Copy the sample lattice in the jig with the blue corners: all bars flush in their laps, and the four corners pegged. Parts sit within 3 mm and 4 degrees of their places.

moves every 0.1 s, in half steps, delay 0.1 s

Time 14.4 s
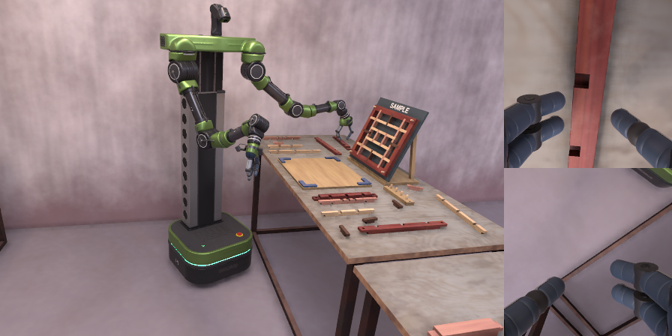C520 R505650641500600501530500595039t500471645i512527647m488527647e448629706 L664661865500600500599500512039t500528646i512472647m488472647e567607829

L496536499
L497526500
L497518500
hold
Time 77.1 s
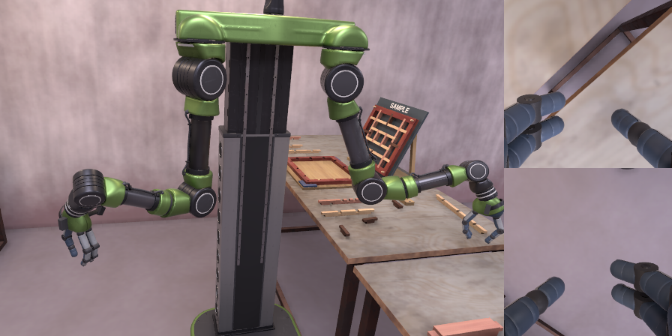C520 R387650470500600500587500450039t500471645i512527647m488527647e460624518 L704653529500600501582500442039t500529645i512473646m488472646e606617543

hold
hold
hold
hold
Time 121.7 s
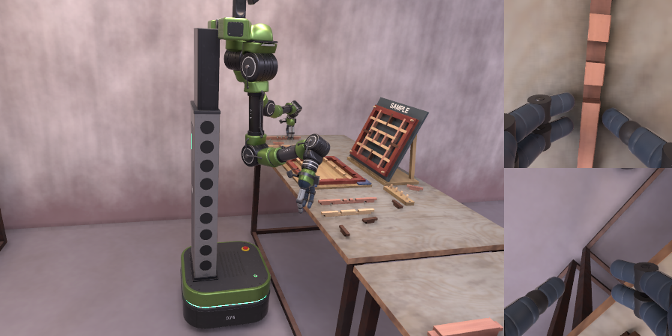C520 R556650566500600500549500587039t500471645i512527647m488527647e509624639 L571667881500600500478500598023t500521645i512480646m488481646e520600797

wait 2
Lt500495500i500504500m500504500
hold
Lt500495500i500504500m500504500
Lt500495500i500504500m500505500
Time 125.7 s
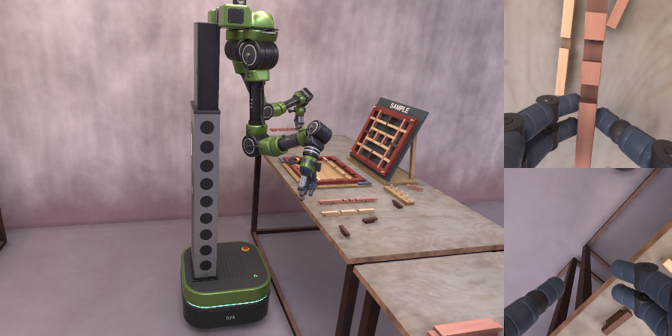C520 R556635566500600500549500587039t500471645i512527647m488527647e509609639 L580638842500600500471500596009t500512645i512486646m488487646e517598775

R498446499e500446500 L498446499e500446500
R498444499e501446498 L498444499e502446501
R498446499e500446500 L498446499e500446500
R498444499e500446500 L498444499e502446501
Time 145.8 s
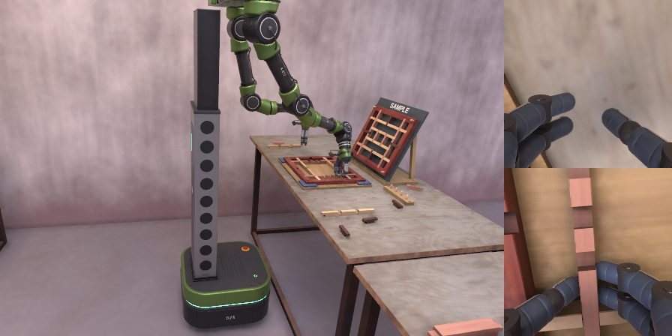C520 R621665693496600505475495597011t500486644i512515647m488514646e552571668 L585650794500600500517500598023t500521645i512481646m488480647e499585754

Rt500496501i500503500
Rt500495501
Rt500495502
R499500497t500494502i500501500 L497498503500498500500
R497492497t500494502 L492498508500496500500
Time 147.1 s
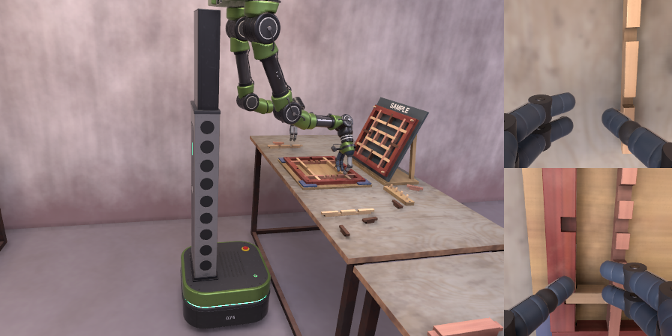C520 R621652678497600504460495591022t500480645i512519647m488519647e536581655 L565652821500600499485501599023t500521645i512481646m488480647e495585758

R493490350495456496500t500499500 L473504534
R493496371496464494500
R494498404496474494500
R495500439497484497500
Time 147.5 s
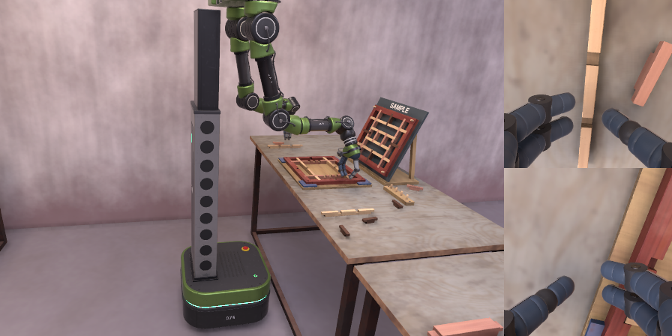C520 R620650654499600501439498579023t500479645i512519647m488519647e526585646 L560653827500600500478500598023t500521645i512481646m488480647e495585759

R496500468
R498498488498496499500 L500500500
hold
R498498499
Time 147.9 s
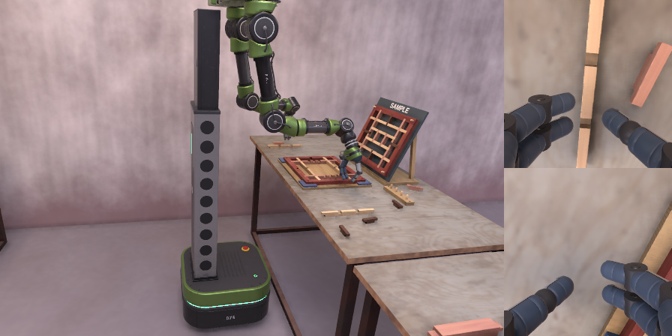C520 R620650649500600500435500576023t500479645i512519647m488519647e524585645 L560653827500600500478500598023t500521645i512481646m488480647e495585759

hold
hold
R498500499 L496508498
L496518498
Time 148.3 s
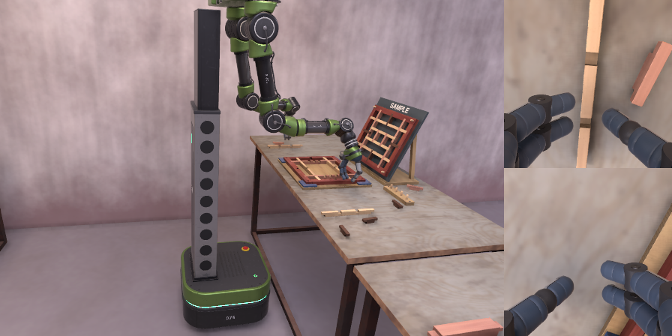C520 R620650649500600500435500576023t500479645i512519647m488519647e524585645 L560653827500600500478500598023t500521645i512481646m488480647e495585759

L496530498
L496538498
L496542498
L496544498
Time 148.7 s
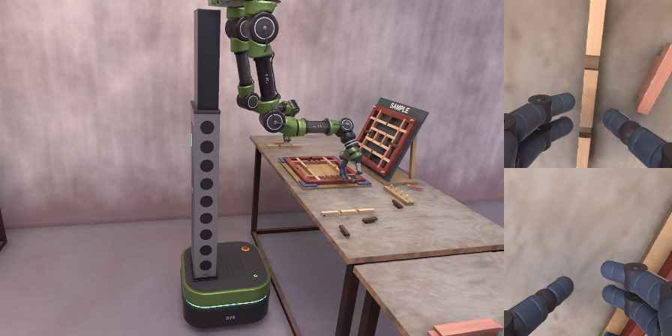C520 R620650649500600500435500576023t500479645i512519647m488519647e524585645 L560659827500600500478500598023t500521645i512481646m488480647e496585760

L496540498
L498536499
L498528499
L498520499
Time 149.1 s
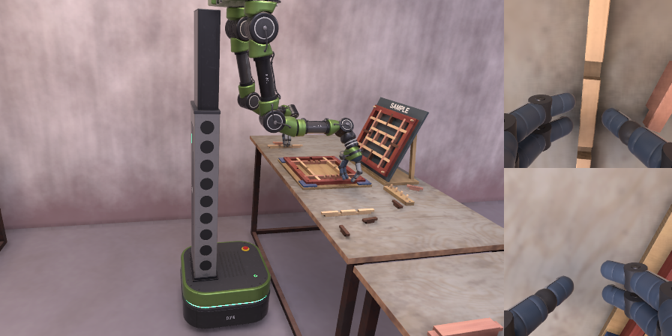C520 R620650649500600500435500576023t500479645i512519647m488519647e524585645 L560666827500600500478500598023t500521645i512481646m488480647e497585761

hold
hold
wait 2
Lt500495500i500505500m500505500
hold
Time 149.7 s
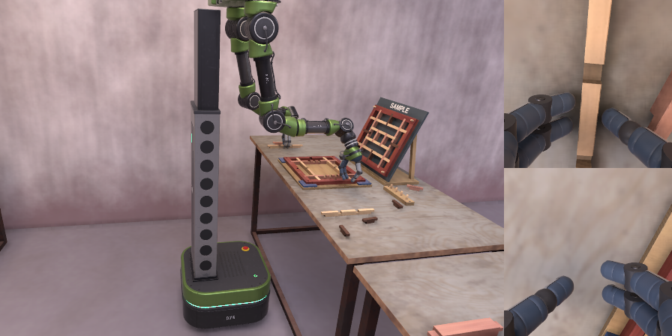C520 R620650649500600500435500576023t500479645i512519647m488519647e524585645 L560667827500600500478500598023t500520645i512481646m488480647e497585761

Lt500495500m500505500
Lt500495500i500505500m500505500
Lt500495500i500505500m500505500
Lt500500499i500502500m500503500
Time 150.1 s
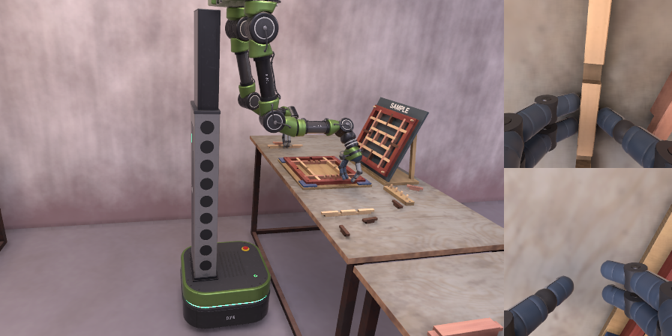C520 R620650649500600500435500576023t500479645i512519647m488519647e524585645 L560667827500600500478500598011t500515646i512486647m488486647e497585761

Lt500495497i500504498m500505498
Lt500489495i500508496m500508496
Lt500484493i500511495m500511495
Lt500485494i500510496
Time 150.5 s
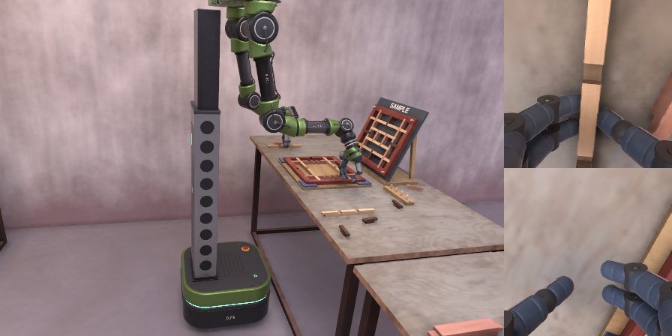C520 R620650649500600500435500576023t500479645i512519647m488519647e524585645 L560667827500600500478500598009t500513645i512487646m488487646e497585761

L500492500t500486494
L498484499
L500470496
L501456492500502500500
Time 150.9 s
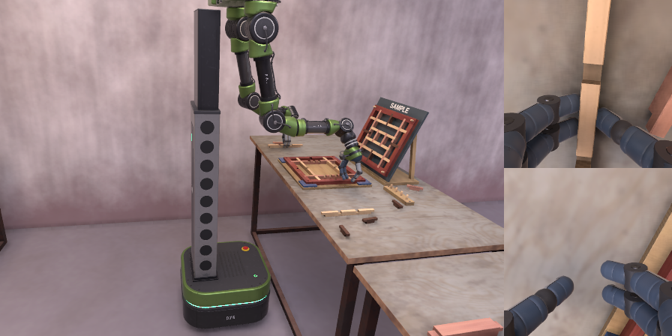C520 R620650649500600500435500576023t500479645i512519647m488519647e524585645 L560665827500600500478500597009t500513645i512487646m488487647e497585761

L511444474500510500500
L522440448502522501500
L536446413502536501500
L553460383502550501500
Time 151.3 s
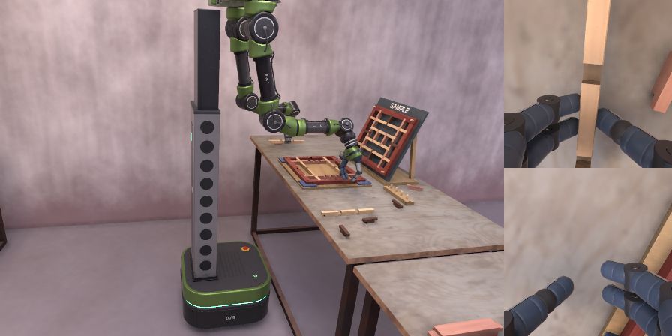C520 R620650649500600500435500576023t500479645i512519647m488519647e524585645 L563656820500600501488499599009t500513645i512487646m488487646e493586757

L560474360502560501500
L568488348502568501500
L569494345500570500500
L570498343500572500500
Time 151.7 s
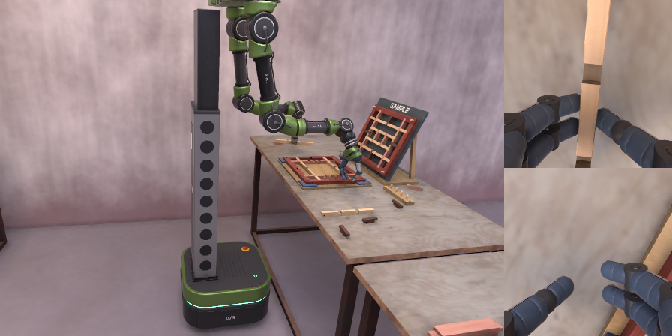C520 R620650649500600500435500576023t500479645i512519647m488519647e524585645 L575653796499600503525497597009t500513645i512487646m488487647e489586751

L570500343501572498500
L570500343501572498500
L571500341499570497500
L571498341499568497500
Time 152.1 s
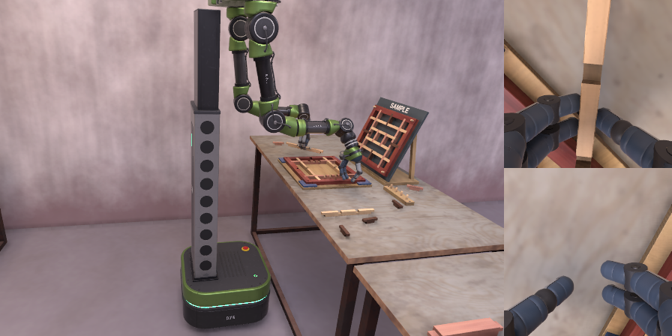C520 R620650649500600500435500576023t500479645i512519647m488519647e524585645 L587653770501600504562496579009t500513645i512487646m488487647e490586749

L571498341499566497500
L571500341499564497500
L570500343499562497500
L568502346499560497500
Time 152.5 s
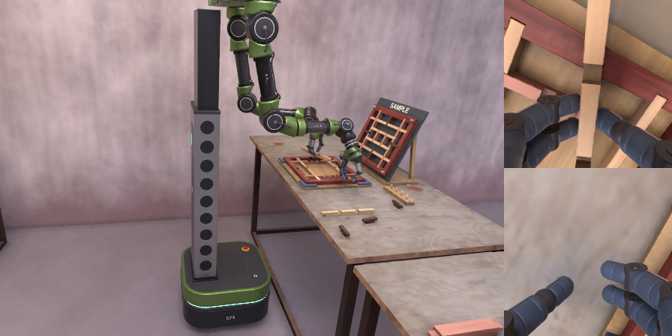C520 R620650649500600500435500576023t500479645i512519647m488519647e524585645 L599653744503600504586496550009t500513645i512487646m488487647e497585746

L560506362499552497500
L550512386499542497500
L536518420499530497500
L520522452498518499500
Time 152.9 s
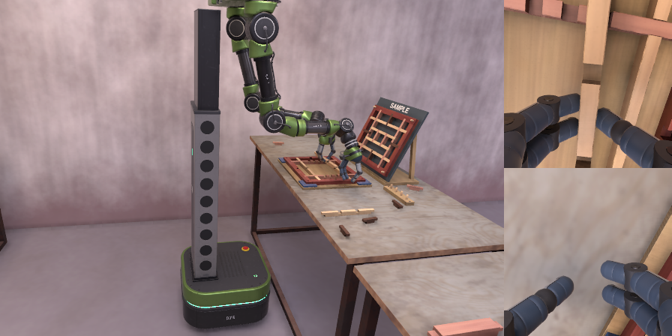C520 R620650649500600500435500576023t500479645i512519647m488519647e524585645 L608655723505600503596495526009t500513645i512487646m488487647e507583741

L509520478t500487495i500511496m500511495
L503516493
L501512498
hold
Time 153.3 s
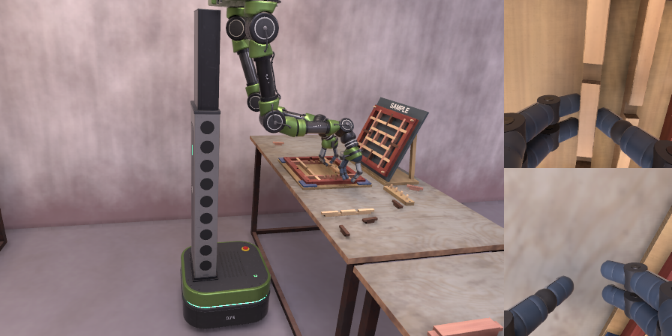C520 R620650649500600500435500576023t500479645i512519647m488519647e524585645 L610658720505600503597495523009t500513645i512487646m488487646e510582740

L497502501
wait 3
L495496502501502498500
L492494503
hold
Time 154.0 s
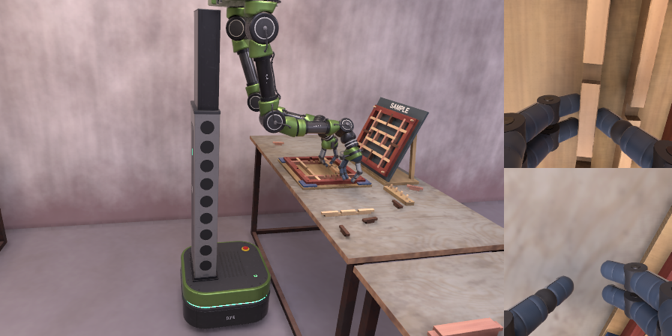C520 R620650649500600500435500576023t500479645i512519647m488519647e524585645 L609658720505600503597494522009t500513645i512487646m488487646e509582740

hold
L497502501
L500506500
L500508500
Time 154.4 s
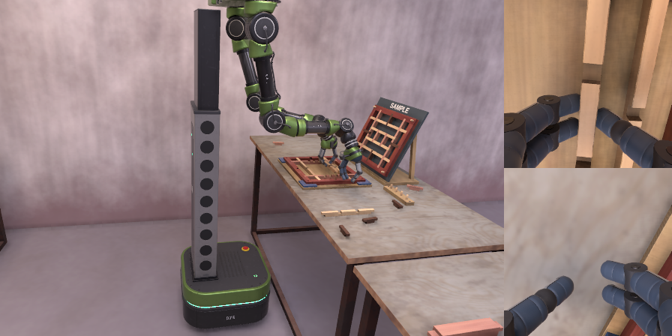C520 R620650649500600500435500576023t500479645i512519647m488519647e524585645 L609658721505600503597494522009t500513645i512487646m488487646e509582740

L498506499
L498504495
L499502493
L500504494
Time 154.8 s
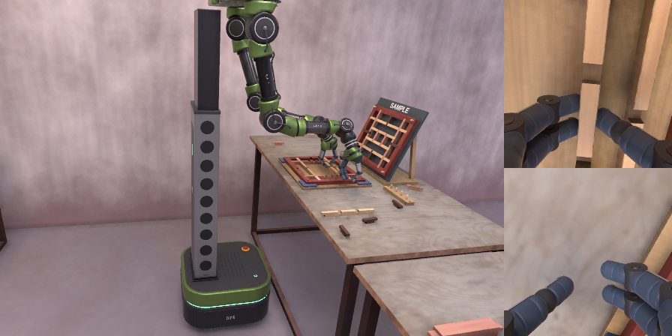C520 R620650649500600500435500576023t500479645i512519647m488519647e524585645 L609660720505600503597494522009t500513645i512487646m488487646e509582740

L498506499
L497508503498500499500
L496510505
L494510504
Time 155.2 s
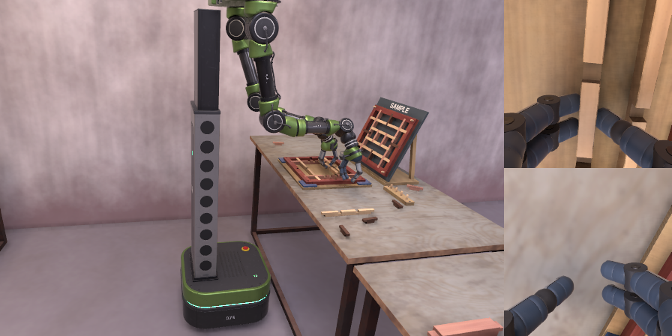C520 R620650649500600500435500576023t500479645i512519647m488519647e524585645 L609661720506600502597494522009t500513645i512487646m488487646e509582740

L493506501
hold
L492500499499500502500
L496502500496500509500
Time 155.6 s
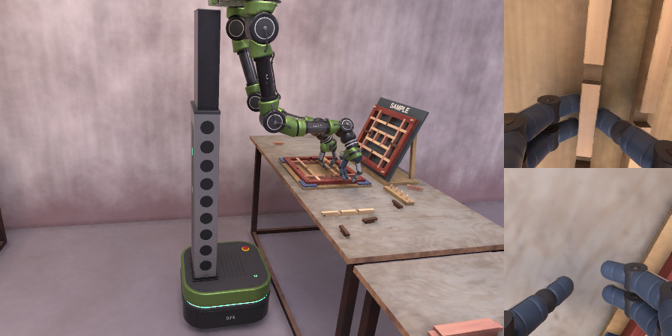C520 R620650649500600500435500576023t500479645i512519647m488519647e524585645 L608662720506600502597494522009t500513645i512487646m488487646e509582740

L499504502495500517500
L503506503495500517500
L503506503496500514500
L504504502
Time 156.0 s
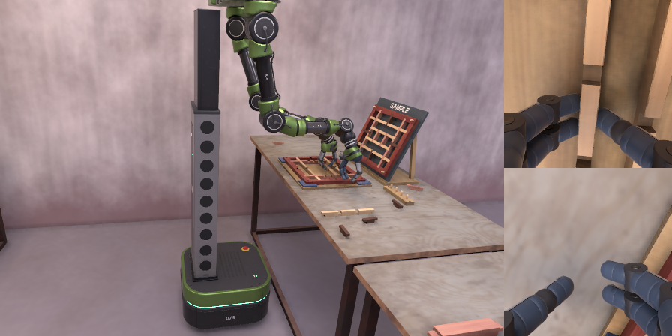C520 R620650649500600500435500576023t500479645i512519647m488519647e524585645 L608663720497600500598503522009t500513645i512487646m488487646e514580739

L504502502t500488495i500512494
L500504500
L498506499500500500500
L497508501
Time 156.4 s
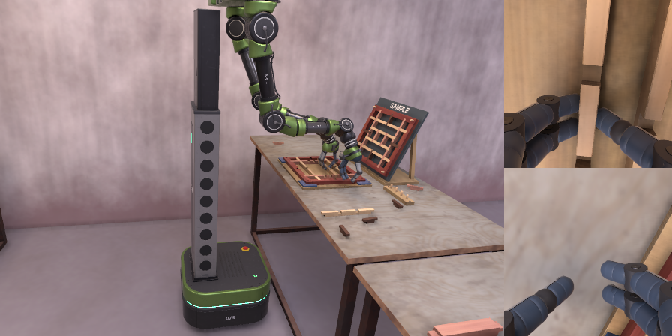C520 R620650649500600500435500576023t500479645i512519647m488519647e524585645 L609663720495600499597505522009t500513644i512487646m488487646e515580739

hold
L497508503
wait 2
L496508498
L497508497
L496508494
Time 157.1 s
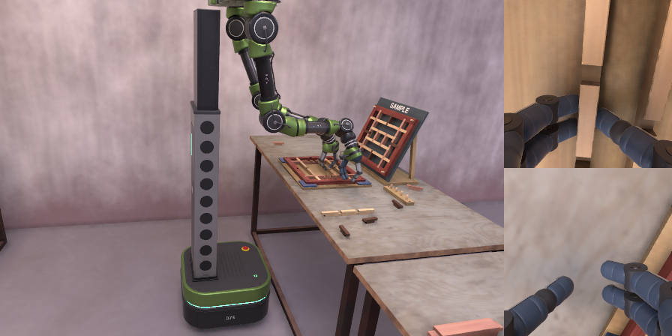C520 R620650649500600500435500576023t500479645i512519647m488519647e524585645 L609664720495600499597505522009t500513644i512487645m488487646e516580739

L500502494500500500500
L498500495
L498500495
L498502495
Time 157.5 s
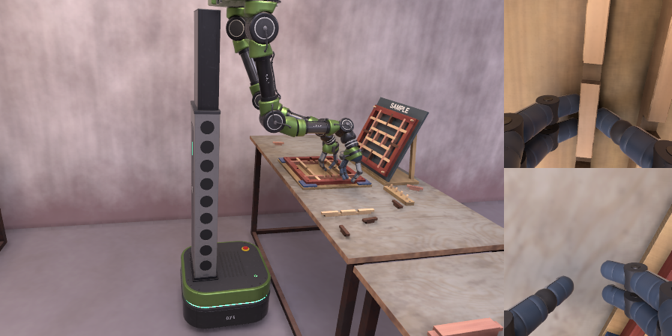C520 R620650649500600500435500576023t500479645i512519647m488519647e524585645 L609665719495600499597505522009t500513644i512487645m488487646e516579739

L495504496
hold
L494504498
hold
L498506499
L501506498
L503508499
L502508501
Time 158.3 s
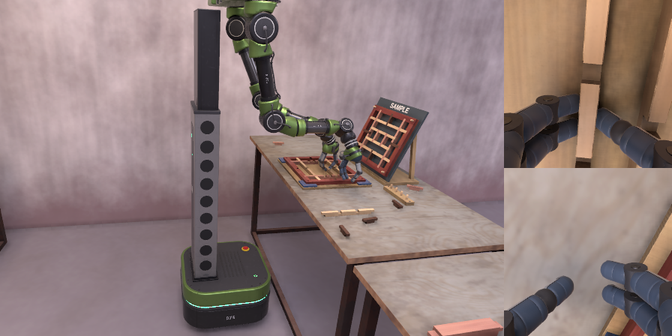C520 R620650649500600500435500576023t500479645i512519647m488519647e524585645 L609665719495600499597505522008t500513644i512487645m488487646e516579738

L499510502
L497512503
L495512502t500490497i500513496m500513495
L495514502
L495516502
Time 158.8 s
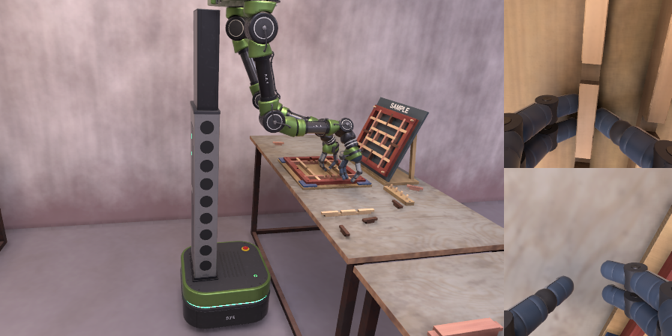C520 R620650649500600500435500576023t500479645i512519647m488519647e524585645 L609665719495600499597505522008t500512644i512486646m488486646e516579738

Lt500488495i500511496m500512496
hold
L495516502501500503500
hold
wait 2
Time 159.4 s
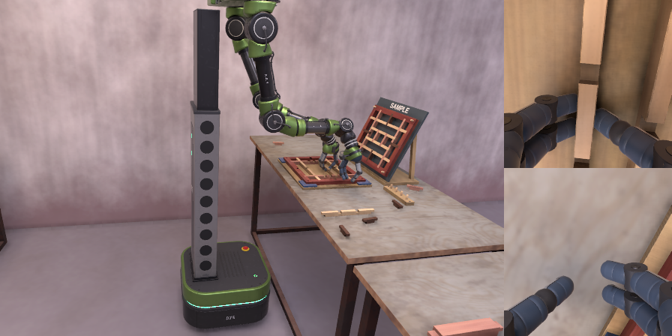C520 R620650649500600500435500576023t500479645i512519647m488519647e524585645 L609665719495600499597505522008t500511643i512486646m488486646e517579738

L492514503t500494498i500506498m500506498
L492512503t500500501i500501500m500501500
Lt500502500i500499500m500499500
Lt500503500i500498500m500498500
Lt500504500i500497500m500497500
hold
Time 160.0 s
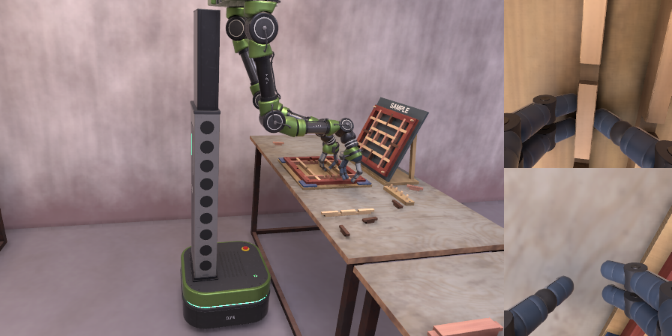C520 R620650649500600500435500576023t500479645i512519647m488519647e524585645 L609665719495600499597505522011t500512642i512484645m488485645e517579738

Lt500504501i500496501m500496501
Lt500504502
Lt500505502i500496501m500496502
Li500495502m500495502
L493504501500500500500t500506503
L493496501501500498500i500495502
L493484501502500496500t500506503m500495502
L495472502500498494500
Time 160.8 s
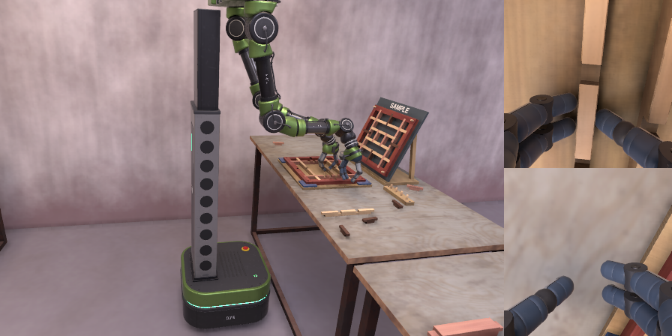C520 R620650649500600500435500576023t500479645i512519647m488519647e524585645 L609665719495600499597505522018t500516644i512480647m488481647e515580739

L497466501501498492500i500501500m500501500
L497466501i500502499
L497474501500500494500
Lt500501500
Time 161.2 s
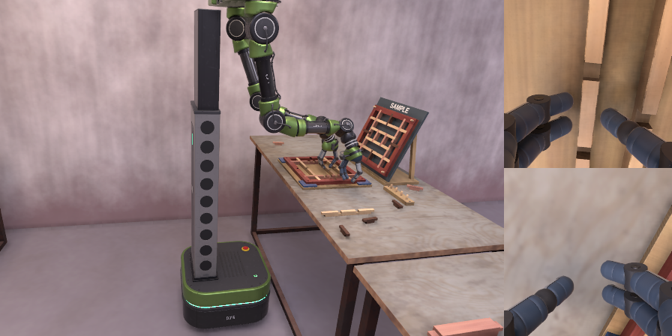C520 R620650649500600500435500576023t500479645i512519647m488519647e524585645 L608660720499600500597501523022t500519645i512480647m488480647e511581740

L498494499
hold
hold
hold
L500494500t500496500i500503501m500505500
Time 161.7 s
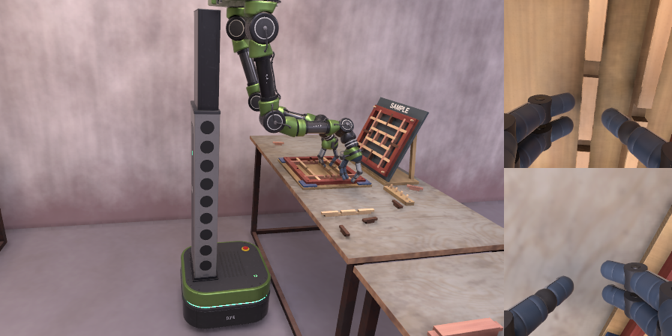C520 R620650649500600500435500576023t500479645i512519647m488519647e524585645 L608659719500600500597500522022t500520645i512481646m488481647e511581740

L501490498t500495500i500504501m500506500
L501490498t500495500i500505500m500506500
Lt500495500i500506500m500506500
Lt500495500i500506500m500506500
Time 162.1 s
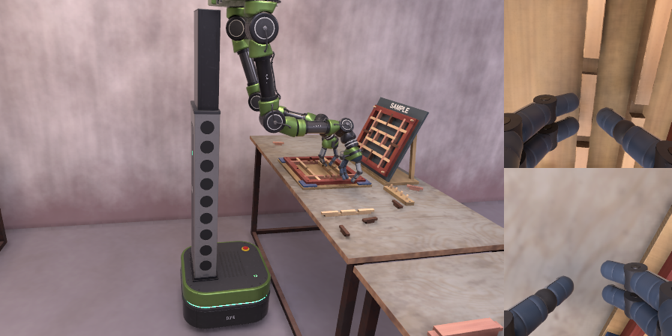C520 R620650649500600500435500576023t500479645i512519647m488519647e524585645 L609657719500600500597500522011t500515646i512486647m488487647e511581740

L497500501t500495500i500506500m500506500
L497504501t500495500i500506500m500506500
L497506501t500495500i500506500m500505500
L497510501t500499499i500502499m500502499
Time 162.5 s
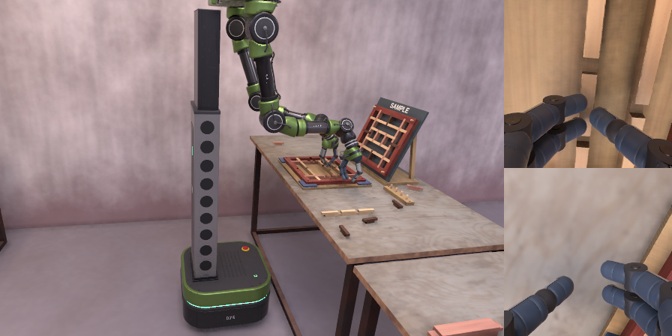C520 R620650649500600500435500576023t500479645i512519647m488519647e524585645 L609658719500600500597500522000t500508646i512492647m488494647e511581740

L500512500t500495498i500504498m500505498
L498514499t500491495i500508496m500509496
L497512501t500486494i500511496m500512495
L497510501t500490496i500508497m500509496
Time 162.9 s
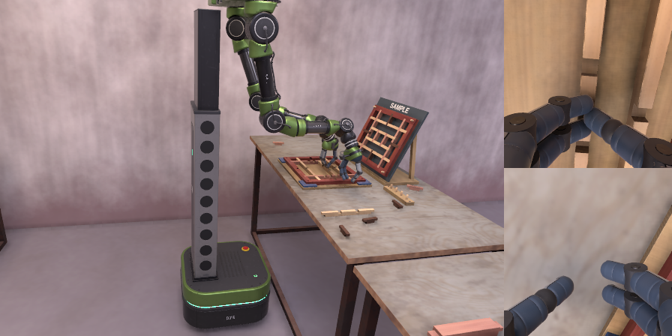C520 R620650649500600500435500576023t500479645i512519647m488519647e524585645 L609660719500600500597500522000t500504643i512497645m488498645e512581739

Lt500497499i500502499m500503499
Lt500501500i500499500m500500501
Lt500496498i500503499m500504499
L497504503t500491496i500507497m500507497
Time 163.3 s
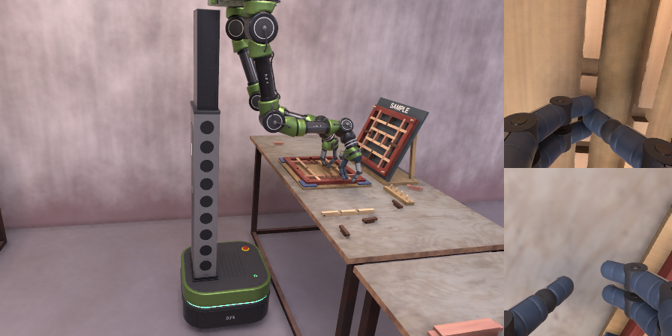C520 R620650649500600500435500576023t500479645i512519647m488519647e524585645 L609660719501600500597499522000t500505644i512497645m488498645e512581739

L497498503t500490495m500508496
L497492503t500492496m500507497
L496484500t500494497i500504498m500505498
L496484500t500493497i500505498m500506498
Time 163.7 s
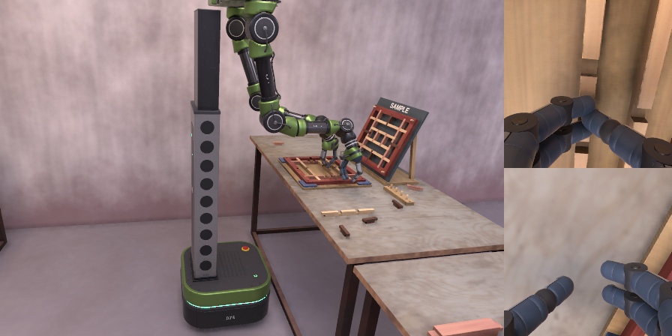C520 R620650649500600500435500576023t500479645i512519647m488519647e524585645 L609659719500600500597500522000t500504643i512497645m488498645e511581739

Li500506498m500507497
Lt500492496i500506497m500508496
Lt500491496i500507497m500508496
Lt500490495i500508496m500509496
Lt500492496i500506497m500507497
